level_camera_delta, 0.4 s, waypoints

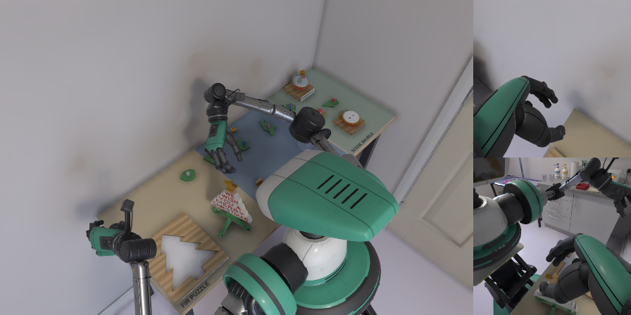R -3 924 722, 51 79 -34, -48 -6 -88, 36, tips 15 21 125, 23 72 126, 6 72 126, -10 41 65, -22 39 58. L -345 952 526, -9 70 70, 99 0 13, 40, tips 15 -19 124, 24 -74 125, 7 -74 125, -10 -40 66, -21 -39 60. Base. Camera 1235, 0 78 63, 100 0 0

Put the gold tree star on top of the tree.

R525485499500500500501t500500500i500500500m500500500r500499501l501500501 L500500500500500500499t500500500i500500500m500500500r500500500l500500500 B500500500
